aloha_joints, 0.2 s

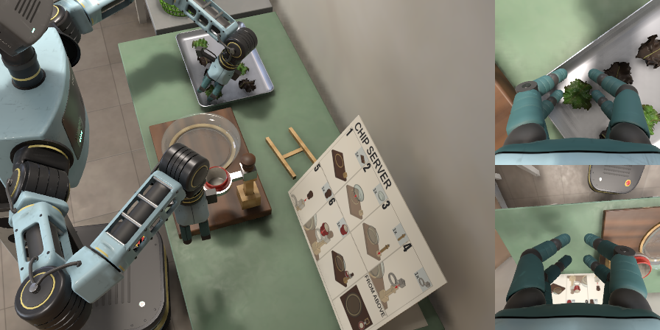R joints 142 77 -122 125 -70 99 130, 362 -300 200, 0 1 -100, -12 99 1, 18, tips 19 -17 131, 19 17 131, -19 17 131, -19 -17 131. L joints 100 39 -119 86 -72 95 106, 435 261 28, -42 20 -89, 43 90 0, 28, tips 19 23 131, 19 -22 131, -19 -31 132, -19 31 132. Torso joints 667. Base. Camera 394 -864 1200, 8 58 -81, 99 -13 1
[1.745, 0.687, -2.072, 1.498, -1.259, 1.651, 1.853, 0.25, 0.019, 0.023, 0.131, 0.019, -0.022, 0.131, -0.019, -0.031, 0.132, -0.019, 0.031, 0.132, 2.475, 1.346, -2.131, 2.182, -1.229, 1.730, 2.263, 0.16, 0.019, -0.017, 0.131, 0.019, 0.017, 0.131, -0.019, 0.017, 0.131, -0.019, -0.017, 0.131, 0.667, 0.000, 0.000, 0.000]

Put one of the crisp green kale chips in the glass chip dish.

[1.750, 0.679, -2.072, 1.490, -1.249, 1.673, 1.854, 0.26, 0.019, 0.023, 0.131, 0.019, -0.022, 0.131, -0.019, -0.027, 0.131, -0.019, 0.027, 0.131, 2.476, 1.348, -2.130, 2.183, -1.229, 1.730, 2.263, 0.16, 0.019, -0.018, 0.130, 0.019, 0.017, 0.131, -0.019, 0.017, 0.131, -0.019, -0.016, 0.131, 0.667, 0.000, 0.000, 0.000]
